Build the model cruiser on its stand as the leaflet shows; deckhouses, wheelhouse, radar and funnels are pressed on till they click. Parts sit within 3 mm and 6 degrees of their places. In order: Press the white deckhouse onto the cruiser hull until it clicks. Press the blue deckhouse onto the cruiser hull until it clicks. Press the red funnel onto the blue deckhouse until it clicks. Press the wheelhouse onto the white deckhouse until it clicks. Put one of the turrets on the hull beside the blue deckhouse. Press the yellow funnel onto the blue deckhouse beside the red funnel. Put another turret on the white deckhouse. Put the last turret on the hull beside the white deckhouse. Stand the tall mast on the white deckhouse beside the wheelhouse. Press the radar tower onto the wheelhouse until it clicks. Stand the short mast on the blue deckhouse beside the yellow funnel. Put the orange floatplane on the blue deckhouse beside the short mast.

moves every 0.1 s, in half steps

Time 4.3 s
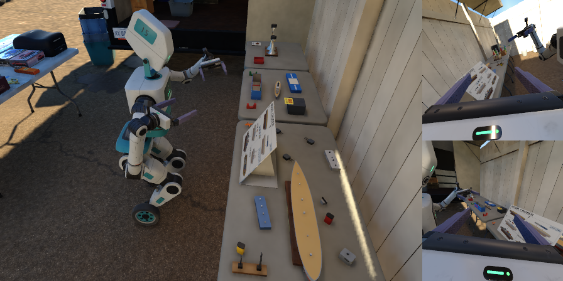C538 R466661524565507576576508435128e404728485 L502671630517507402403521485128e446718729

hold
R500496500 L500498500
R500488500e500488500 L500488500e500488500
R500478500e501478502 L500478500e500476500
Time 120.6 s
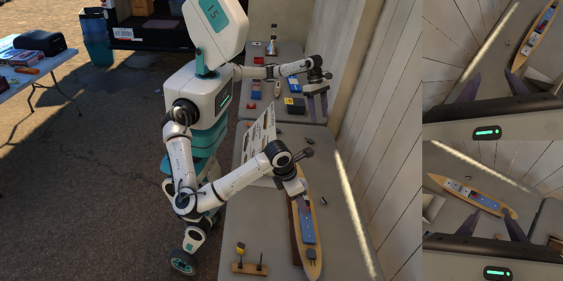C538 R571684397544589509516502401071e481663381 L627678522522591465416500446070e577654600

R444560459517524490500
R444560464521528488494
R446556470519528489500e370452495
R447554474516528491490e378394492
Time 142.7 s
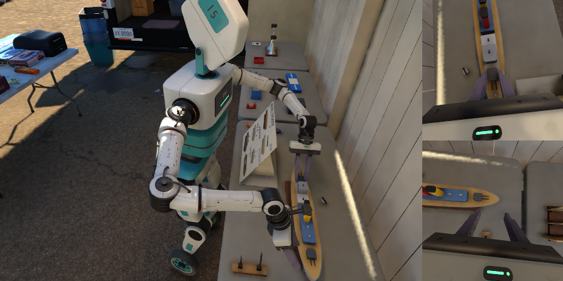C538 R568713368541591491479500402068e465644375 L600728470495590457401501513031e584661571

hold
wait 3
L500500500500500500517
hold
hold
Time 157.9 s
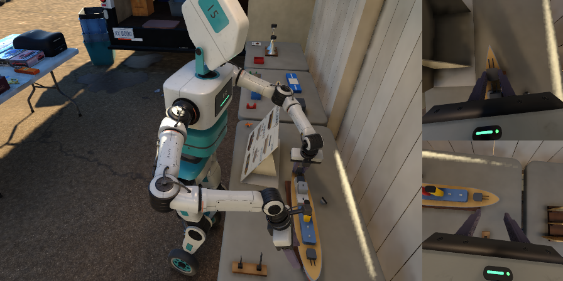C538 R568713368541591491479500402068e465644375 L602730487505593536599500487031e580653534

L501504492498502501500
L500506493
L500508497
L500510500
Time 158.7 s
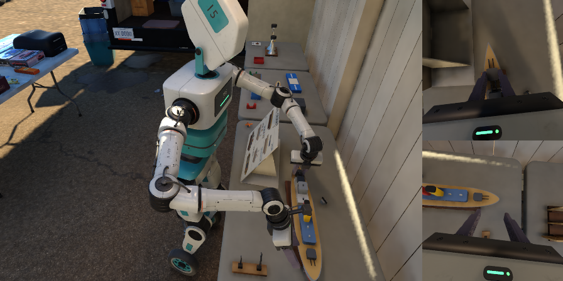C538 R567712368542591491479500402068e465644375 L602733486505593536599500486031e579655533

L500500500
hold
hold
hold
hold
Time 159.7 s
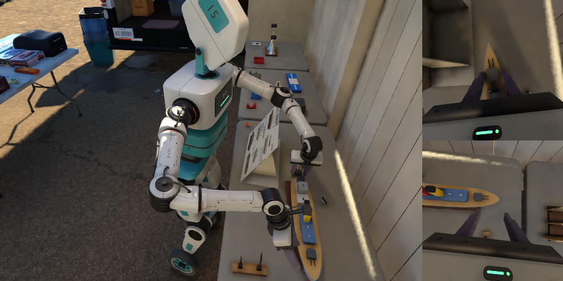C538 R568713368541591491479500402068e465644375 L602733486505593535599500486048e579655533

R498500501 L500496500
R493500507500504500500 L499484496
R487500512500510500500 L501466487
R483502514500520500500 L506440484500502500500
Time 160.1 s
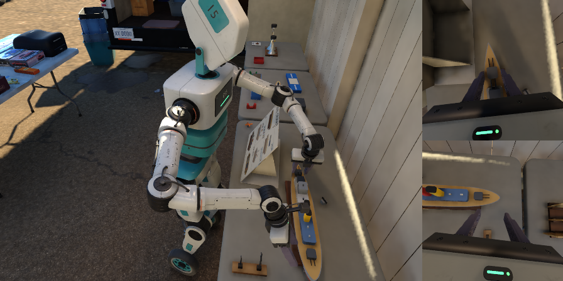C538 R566713370541591490475500403068e463644375 L602729485504593535599500486048e579653532

R483502514501528502500 L519426489500508500500
R483502514501534502500 L536442509502520499500
R482502516501536502500 L550468528503532500500
R482502516500536503500 L553486536503538500500
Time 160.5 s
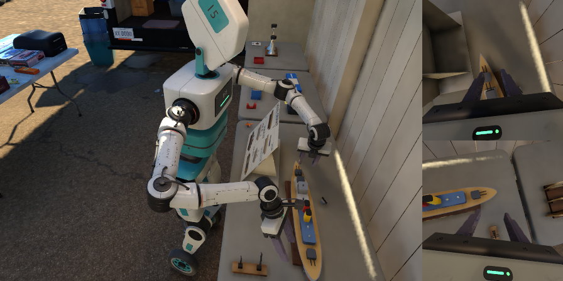C538 R562713373537591481452501412068e463644375 L610717486510593535596501472048e582646534

R482502516500534503496 L551492533502538499500
R482504516501536502500 L548494532500538500500
R482504516501536502492 L546496533500538500503
R482502516501536502500 L546498533502536499500
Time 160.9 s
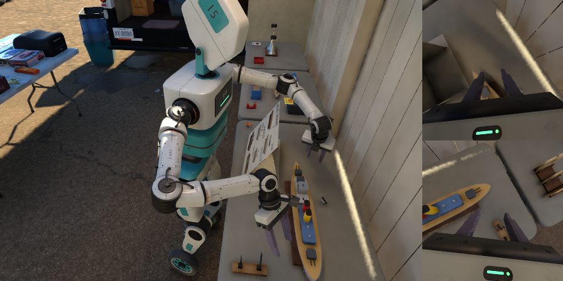C538 R558714377528592471428500430063e466646375 L622716495521593531582501442048e585643544

R482502516501536502489 L543498533502536499506
R479504515503536500500 L542498534502538499500
R480504517503536500496 L540498538502538499507
R480504517501536502500 L536496540499536498500
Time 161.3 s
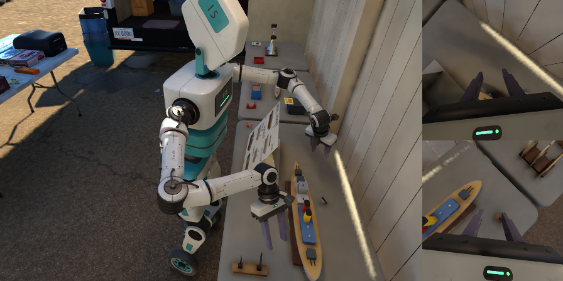C538 R553714380519592466412501453053e470647376 L631715502530592524562501421057e588641555

R480504517501534502497e524500502 L532496541499536498503
R480504517501534502500 L529498543502538499500
R480504517501536502500 L527498545502538499500
R480508517503536500500 L523498545500536500500
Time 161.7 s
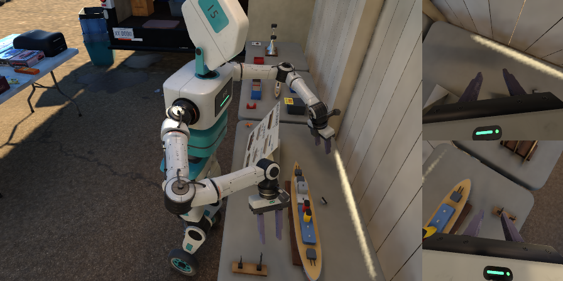C538 R549715384509593463402500478050e475648376 L637714512536592515537501407060e588640570

R479508515503536500500 L520498545500536500505
R479508515503536500500 L518498546500538497500
R481510514501534502500 L515498548500538497503
R482516513501528502500 L512498551500536500500
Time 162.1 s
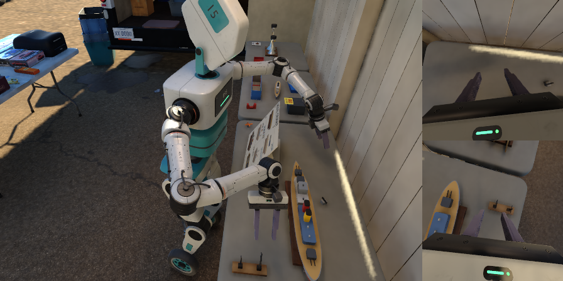C538 R544717387498593464400500504050e478651377 L641714523540591504509500400068e585639586

R484522509501520502500 L511498549500536500500
R491522501500512500500 L508498549500538500500
R496518495 L505498548500538500500
R499510496 L505498548499536498500
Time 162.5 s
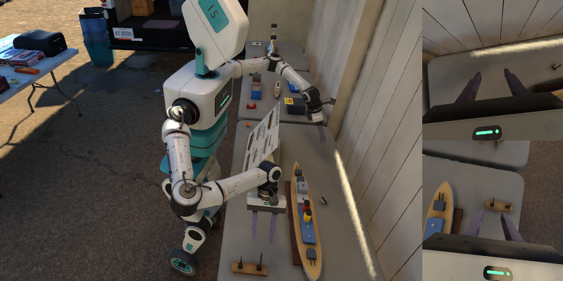C538 R542722387495593464401500512050e479653378 L642713533540591492480500402068e579638601

L503498549499536498503
R500500500 L500498552499538498500
L499498550500536500500
L499498553500530500500
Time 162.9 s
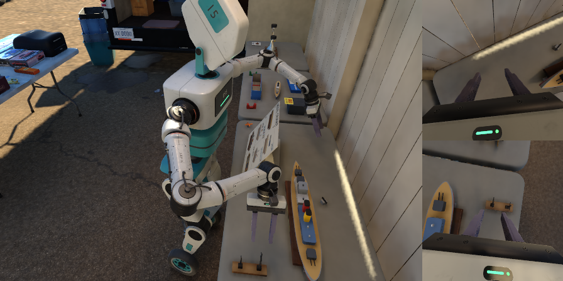C538 R542722387496593464401500512050e479653378 L642713545537591481455500411071e571638613

L497498554500524500500
L496498542500514500500
L499500526
L501500512
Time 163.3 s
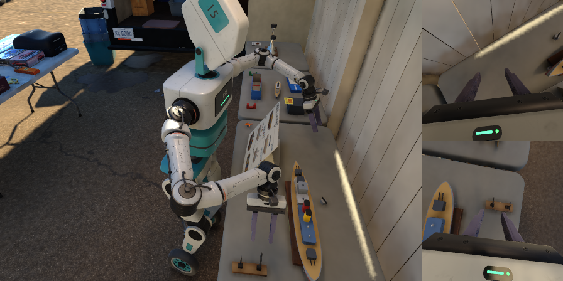C538 R542722387496593464401500512050e479653378 L642713553536591478447500415071e565638619

L501500504
hold
hold
R501514494502500499491
R502530489
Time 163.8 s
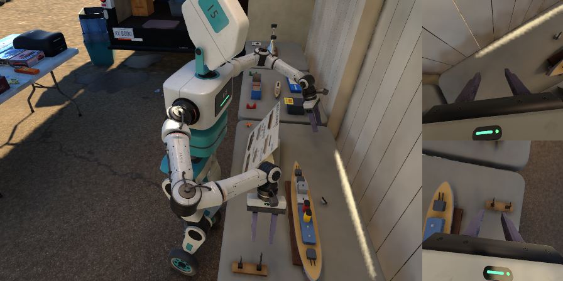C538 R543723387496593464401500512050e478653378 L642713553536591478447500415071e565638620

R500552480500502500500
R500568476
R497578472
R496578471
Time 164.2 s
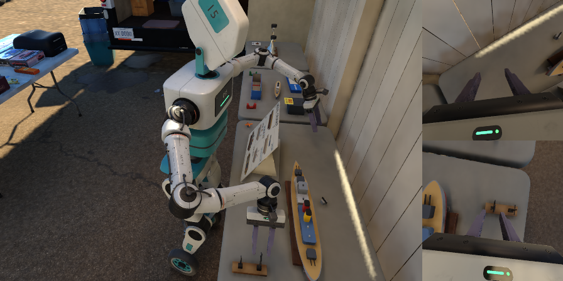C538 R542737382495593464401500513041e477657379 L642713553536591478447500415071e565638619

R496566474
R496552481
R498538487
R500524490
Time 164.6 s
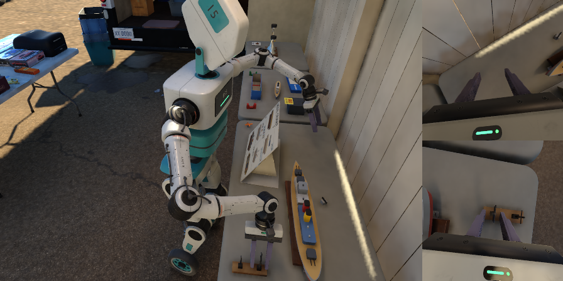C538 R542749377495593464401500513041e477661380 L642713553536591478447500415071e565638619

R499512496500500500500
hold
hold
R500500500500500500471
hold
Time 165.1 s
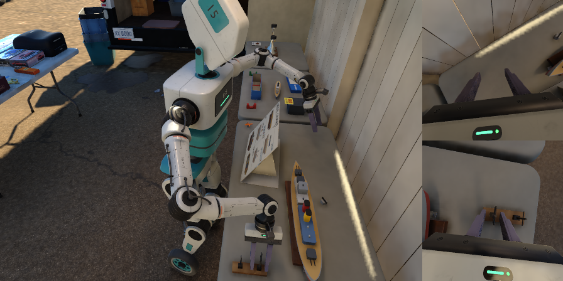C538 R542751376495593464401500513041e477662380 L642713553536591478447500415071e565638619

hold
hold
hold
hold
